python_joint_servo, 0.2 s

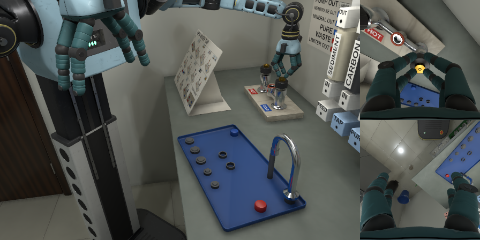R joints -21 134 46 119 -47 83 143, 366 -187 445, 0 0 -100, 0 100 0, 112, tips 19 -66 131, 19 66 131, -19 66 131, -19 -66 131. L joints 31 82 -42 72 -93 78 -21, 402 598 172, 0 0 -100, 99 -15 0, 11, tips 19 14 131, 19 -13 131, -19 -14 131, -19 14 131. Torso joints 828. Base. Camera 717 -435 586, -56 66 -51, 79 61 -7
right.servo_j([-0.372, 2.342, 0.811, 2.082, -0.816, 1.456, 2.492])
right.gripper.move(0.112)
right.move_thumb(0.019, -0.066, 0.131)
right.move_index(0.019, 0.066, 0.131)
right.move_middle(-0.019, 0.066, 0.131)
right.move_ring(-0.019, -0.066, 0.131)
left.servo_j([0.548, 1.433, -0.738, 1.261, -1.625, 1.362, -0.368])
left.gripper.move(0.011)
left.move_thumb(0.019, 0.014, 0.131)
left.move_index(0.019, -0.013, 0.131)
left.move_middle(-0.019, -0.014, 0.131)
left.move_ring(-0.019, 0.014, 0.131)
torso.move(0.828)
base.move(0.000, 0.000, 0.000)

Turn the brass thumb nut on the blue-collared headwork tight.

left.servo_j([0.497, 1.494, -0.748, 1.318, -1.569, 1.315, 0.265])
left.gripper.move(0.012)
left.move_index(0.019, -0.014, 0.131)
